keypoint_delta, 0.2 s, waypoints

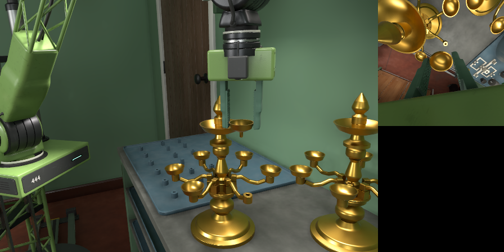R 90 143 521, 0 100 1, 95 0 -32, 45. Base. Camera 1170, -1 25 97, 100 5 0

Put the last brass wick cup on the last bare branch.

R509601486513501495489500503 B500500500
